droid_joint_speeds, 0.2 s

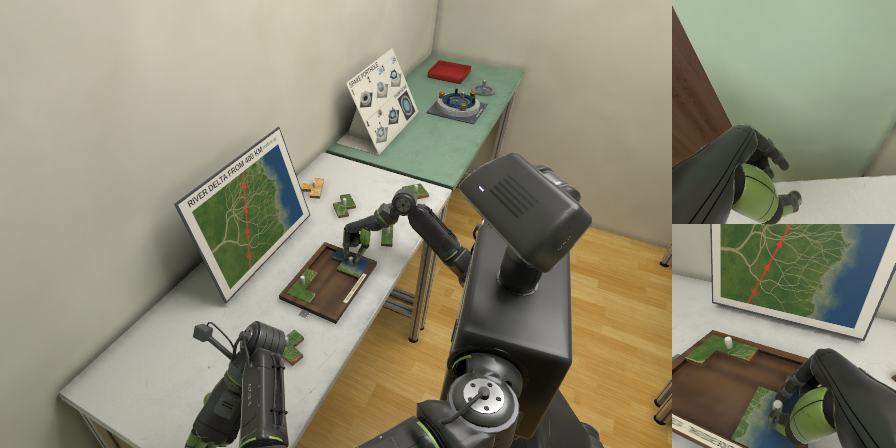R joints 0 25 26 119 55 -87 16, 418 -317 39, 7 51 -86, 99 -13 1, 4, tips 16 31 124, 16 56 126, 6 44 65, -10 43 57, -22 41 52. L joints 84 49 -89 112 46 -114 163, 512 309 122, 50 6 -87, 13 -99 1, 16, tips 15 -25 125, 15 -68 126, 6 -43 75, -10 -40 66, -21 -39 59. Torso joints 411. Base. Camera 120 633 983, 26 -73 -64, -94 -34 0

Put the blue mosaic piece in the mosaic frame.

[0.00, 0.00, 0.00, 0.00, 0.00, 0.00, 0.00, 0.92, 0.000, -0.026, 0.002, -0.003, 0.025, 0.003, 0.000, 0.000, 0.000, 0.000, 0.000, 0.000, 0.000, 0.000, 0.000, 0.00, 0.00, 0.00, 0.00, 0.00, 0.00, 0.00, 0.84, 0.000, 0.000, 0.000, 0.000, 0.000, 0.000, 0.000, 0.000, 0.000, 0.000, 0.000, 0.000, 0.000, 0.000, 0.000, 0.000, 0.000, 0.000, 0.00]
